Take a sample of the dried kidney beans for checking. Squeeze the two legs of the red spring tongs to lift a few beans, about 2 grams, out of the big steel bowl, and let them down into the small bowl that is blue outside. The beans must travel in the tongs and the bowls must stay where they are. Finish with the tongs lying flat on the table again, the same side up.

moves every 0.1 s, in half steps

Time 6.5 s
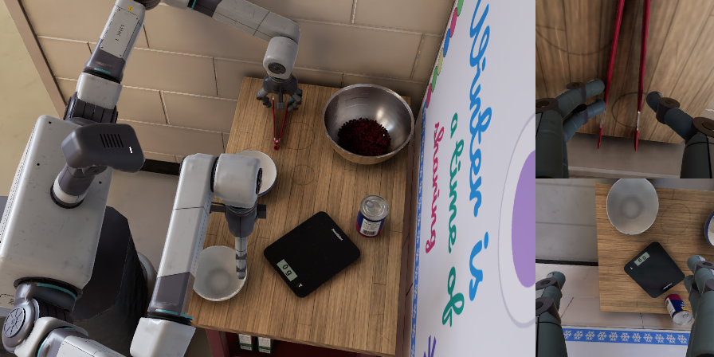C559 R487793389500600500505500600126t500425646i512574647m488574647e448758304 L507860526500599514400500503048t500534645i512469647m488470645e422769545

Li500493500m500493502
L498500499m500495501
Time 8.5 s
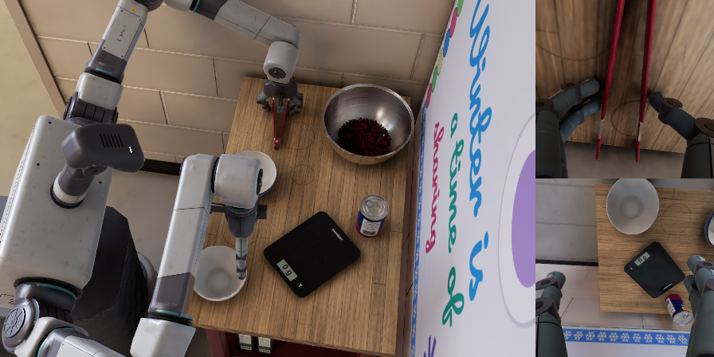C559 R487793389500600500505500600126t500425646i512574647m488574647e448758304 L507864526500599514400500504048t500533645i512467646m488468646e423770545

Lt500489500i500512500m500512500
Lt500499500i500499500m500501500
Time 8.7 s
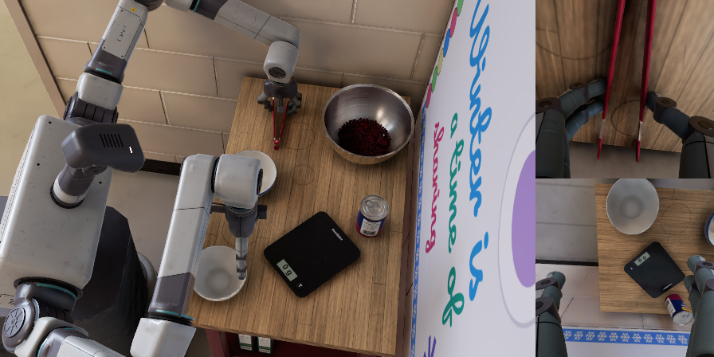C559 R487793389500600500505500600126t500425646i512574647m488574647e448758304 L507864526500599514400500504038t500528645i512474647m488472647e423770545

Lt500497499i500499500m500502499
Lt500493498i500501499m500504498
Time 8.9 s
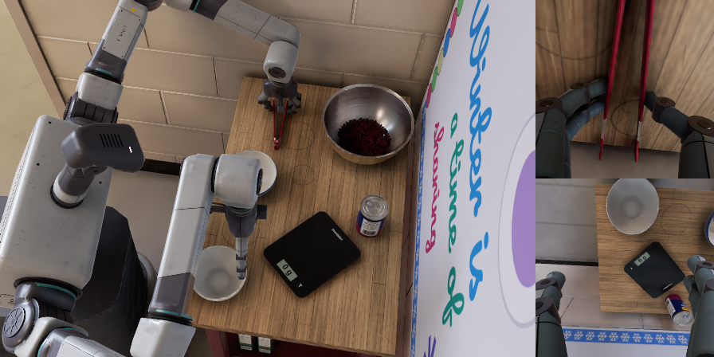C559 R487793389500600500505500600126t500425646i512574647m488574647e448758304 L507864526500599514400500504039t500528645i512474647m488471647e423770545

Lt500491497i500505498m500507498
Lt500490497i500508498m500510498
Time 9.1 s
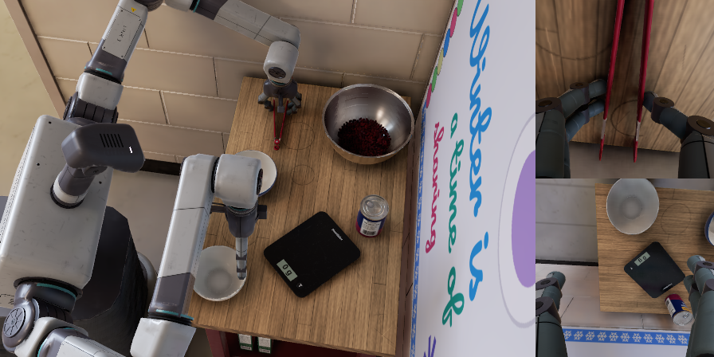C559 R487793389500600500505500600126t500425646i512574647m488574647e448758304 L507864526500599514400500504034t500525645i512475646m488473646e423770545

L498496499t500492498m500510498
Li500506499
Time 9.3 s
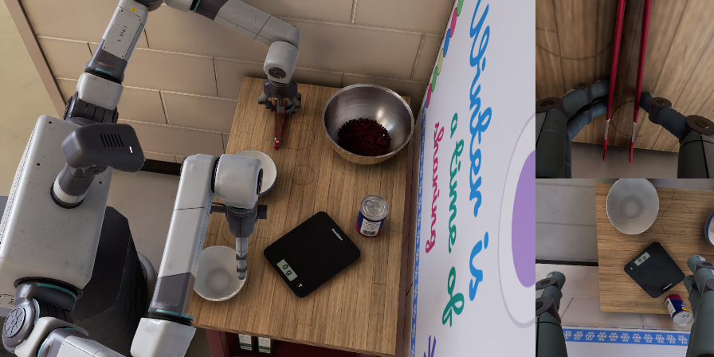C559 R487793389500600500505500600126t500425646i512574647m488574647e448758304 L507865526500599514400500504028t500522644i512478645m488476646e423770545

Lt500494499i500506499m500507499
Lt500494499m500507499
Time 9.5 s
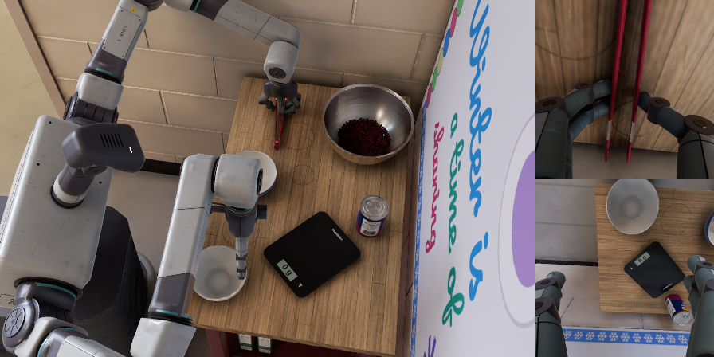C559 R487793389500600500505500600126t500425646i512574647m488574647e448758304 L507864526500599514400500504024t500520644i512480645m488478645e423770545

Lt500494499
Lt500494499i500504500m500506499
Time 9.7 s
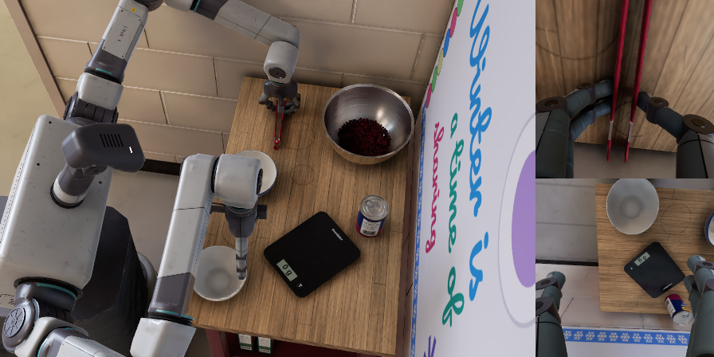C559 R487793389500600500505500600126t500425646i512574647m488574647e448758304 L507864526500599514400500504021t500519644i512482645m488480646e423770545

Lt500494499i500505500m500506499
Lt500494498i500505499m500507498
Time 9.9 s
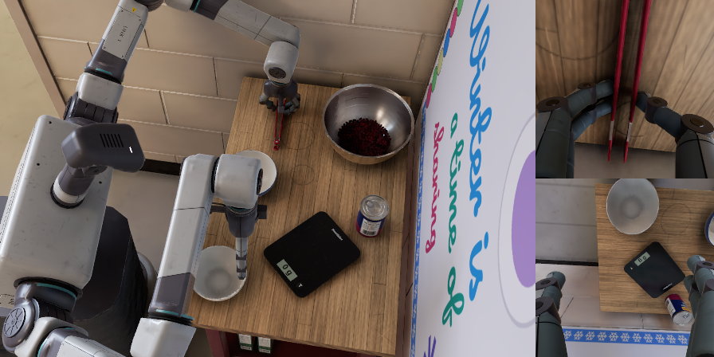C559 R487793389500600500505500600126t500425646i512574647m488574647e448758304 L507864526500599514400500504020t500518644i512482645m488481646e423770545

Lt500493498i500506499m500507498
hold
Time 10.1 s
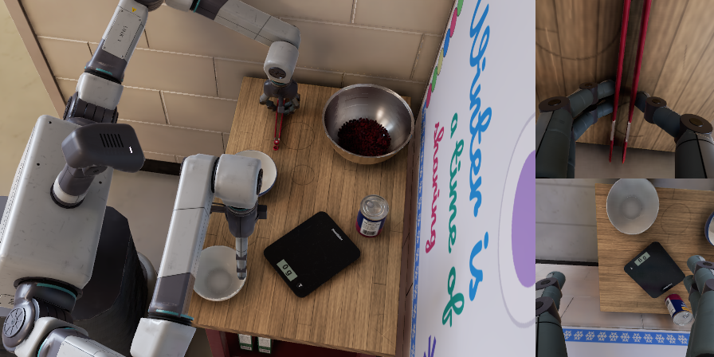C559 R487793389500600500505500600126t500425646i512574647m488574647e448758304 L507864526500599514400500504017t500517644i512484645m488482645e423770545

Li500504499
Lt500496499m500505499
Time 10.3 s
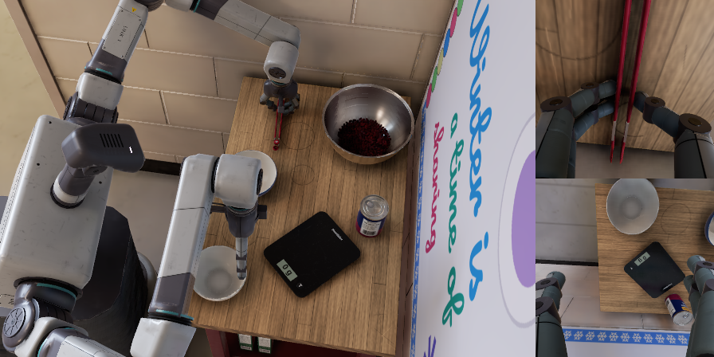C559 R487793389500600500505500600126t500425646i512574647m488574647e448758304 L507864526500599514400500504015t500516644i512485645m488483645e423770545

L496494498t500497500i500502500m500504500
Lt500498500i500501500m500502500
